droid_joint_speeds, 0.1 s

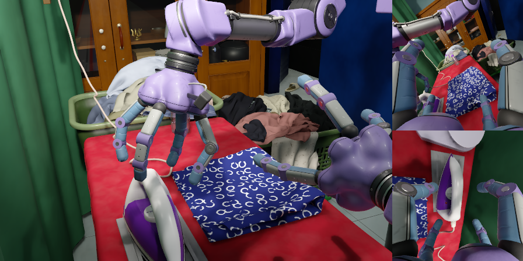R joints 52 -11 46 20 -93 88, 839 -126 174, 36 3 -93, 57 -80 19, 129, tips 0 -74 179, 73 0 179, 0 74 179, -74 0 179. L joints 43 3 34 -152 146 122, 604 46 220, -34 -94 0, -91 33 26, 195, tips 0 110 179, 110 0 179, 0 -110 179, -110 0 179. Camera 1121 437 491, -51 -77 -37, -82 56 -4

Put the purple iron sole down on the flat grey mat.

[-0.10, -0.05, 0.59, 0.25, -0.65, 0.24, 0.34, 0.000, 0.000, 0.000, 0.000, 0.000, 0.000, 0.000, 0.000, 0.000, 0.000, 0.000, 0.000, 0.00, 0.00, 0.01, 0.00, 0.00, 0.00, 0.00, 0.000, 0.000, 0.000, 0.000, 0.000, 0.000, 0.000, 0.000, 0.000, 0.000, 0.000, 0.000]
